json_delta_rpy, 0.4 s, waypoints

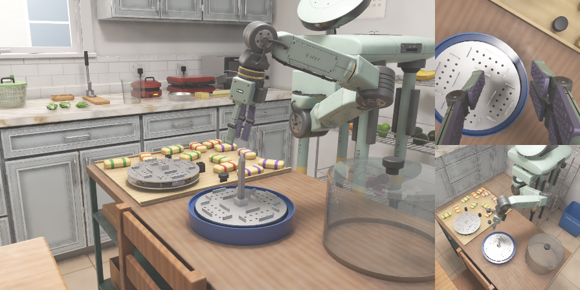R 673 174 189, 11 -20 -97, -88 -48 0, 54. Base. Camera 1238 951 417, -53 -81 -26, -84 55 0

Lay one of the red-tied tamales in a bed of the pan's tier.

{"arm": {"position": {"x": -40.1, "y": -77.3, "z": -42.5}, "rotation": {"roll": 3.8, "pitch": 2.6, "yaw": 25.5}}}
